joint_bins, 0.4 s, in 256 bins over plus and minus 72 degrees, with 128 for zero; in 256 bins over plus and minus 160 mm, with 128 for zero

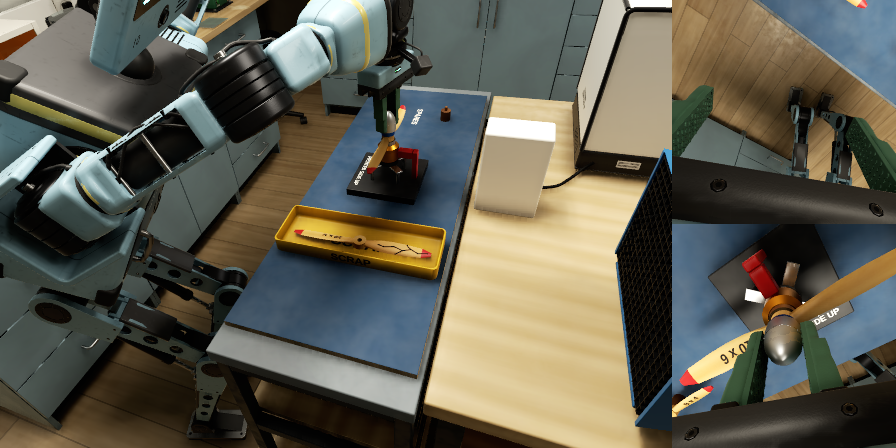R joints 151 1 -108 60 -58 91 94, 578 3 150, 1 0 -100, -64 -77 0, 28. L joints 4 139 51 89 132 -99 35, 481 299 273, 0 0 -100, 0 -100 0, 110. Torso joints 316. Base. Camera 502 -754 577, -4 74 -67, 100 -2 -9

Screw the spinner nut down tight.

131 127 123 128 133 126 176 0 128 128 128 128 128 128 128 255 128 128 128 128
